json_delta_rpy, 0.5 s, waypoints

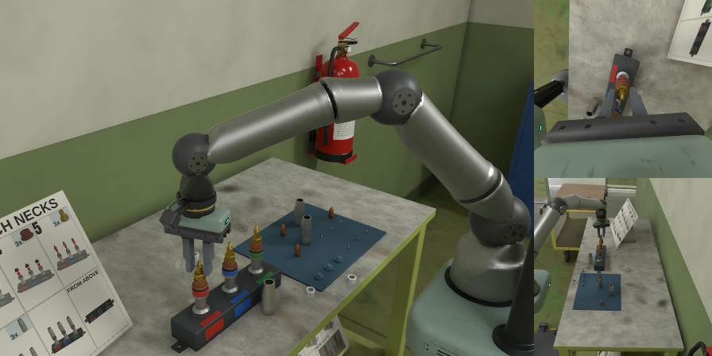R 440 478 973, 0 0 -100, 94 35 0, 24. Base. Camera -137 1035 1525, 55 -72 -42, -79 -61 2

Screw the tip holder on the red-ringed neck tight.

{"arm": {"position": {"x": -0.2, "y": 0.0, "z": 0.0}, "rotation": {"roll": -0.2, "pitch": -0.1, "yaw": 59.7}}, "base": {"forward": 0.0, "left": -0.2, "turn_left": 0.0}}
